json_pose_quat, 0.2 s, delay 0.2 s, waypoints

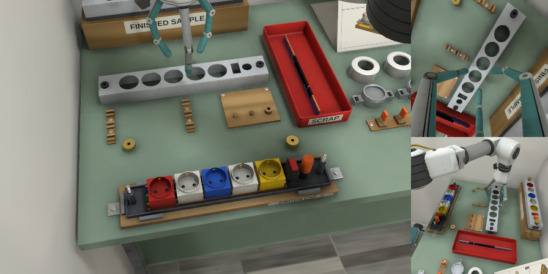R 744 20 79, -1 0 -100, 100 -9 -1, 62, tips 0 -37 199, 33 19 199, -32 18 199. Camera 125 138 645, 58 -14 -80, -27 -96 -2
{"arm": {"position": [0.744, 0.020, 0.079], "rotation": [0.004, -0.740, -0.673, 0.002], "gripper": 0.062, "thumb": [0.000, -0.037, 0.199], "index": [0.033, 0.019, 0.199], "middle": [-0.032, 0.018, 0.199]}}

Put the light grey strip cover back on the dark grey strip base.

{"arm": {"position": [0.752, 0.016, 0.077], "rotation": [0.001, -0.746, -0.666, 0.000], "middle": [-0.033, 0.018, 0.199]}}
